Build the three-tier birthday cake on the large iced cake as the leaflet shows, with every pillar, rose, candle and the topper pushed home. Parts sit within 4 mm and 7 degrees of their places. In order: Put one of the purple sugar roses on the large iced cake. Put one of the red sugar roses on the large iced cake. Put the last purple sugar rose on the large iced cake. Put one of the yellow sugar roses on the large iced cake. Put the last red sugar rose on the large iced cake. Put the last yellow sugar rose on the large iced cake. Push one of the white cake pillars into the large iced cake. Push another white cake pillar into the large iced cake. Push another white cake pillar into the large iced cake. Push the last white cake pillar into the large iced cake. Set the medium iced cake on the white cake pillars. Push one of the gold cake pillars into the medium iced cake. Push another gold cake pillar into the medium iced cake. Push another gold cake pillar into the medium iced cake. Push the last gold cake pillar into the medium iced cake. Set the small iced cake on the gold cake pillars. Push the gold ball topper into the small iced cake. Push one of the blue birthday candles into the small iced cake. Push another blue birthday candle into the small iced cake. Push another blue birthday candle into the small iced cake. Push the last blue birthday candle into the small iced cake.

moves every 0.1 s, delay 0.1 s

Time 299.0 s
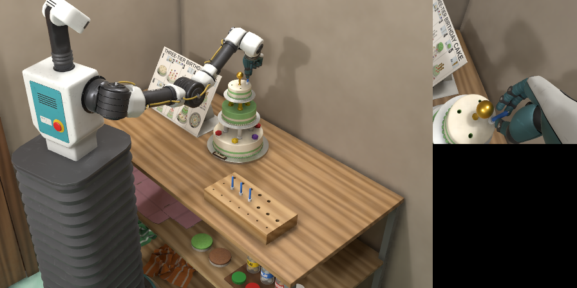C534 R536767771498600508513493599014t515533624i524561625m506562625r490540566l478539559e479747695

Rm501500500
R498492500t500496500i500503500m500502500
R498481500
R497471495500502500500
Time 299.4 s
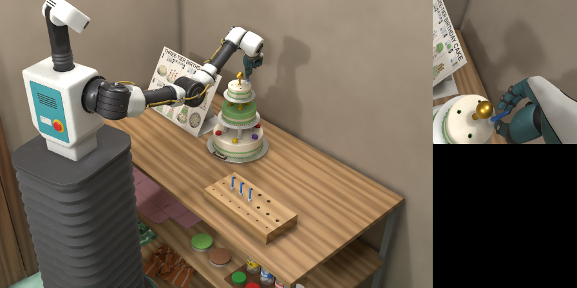C534 R536766771498600508513493599018t515531624i524563625m506564625r490540566l478539559e479746696

R495467485500506500500
R494476474499511500500
R492493464499515501500
R490510458499518501500
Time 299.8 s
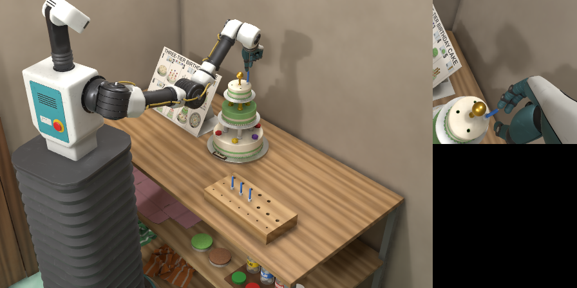C534 R535756762499600507526493596021t515529624i524565625m506565625r490540566l478539559e479752692

R490519455499520501500
R490524454498520501500
R490528453498520501500
R490530454498520501500
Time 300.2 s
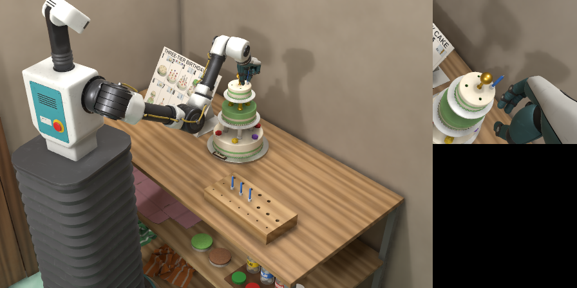C534 R532765744500600506551495586021t515529624i524565625m506565625r490540566l478539559e478771679

R490532454498520501500
R490533454498520501500
R490534455498519501500
R490535456498519501500
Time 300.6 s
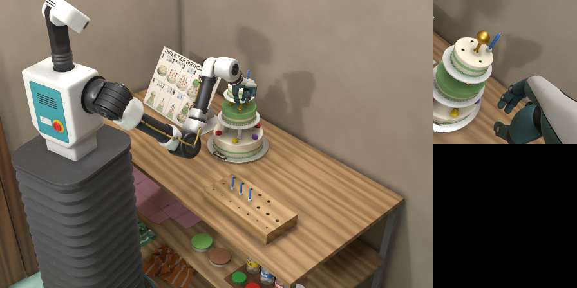C534 R529777728500600505571497571021t515529624i524565625m506565625r490540566l478539559e475782665

R491536455498520500500
R490536456499520500500
R490536456499519501500
R490537457498519501500
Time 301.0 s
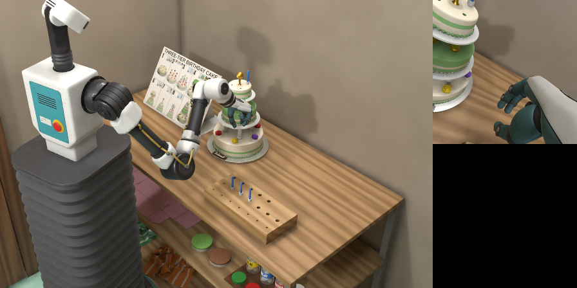C534 R526792710501600503587498549021t515529624i524565625m506565625r490540566l479539559e471791644

R491537458498519501500
R491538459498518500500
R492536461499517500500
R493534465499515500500
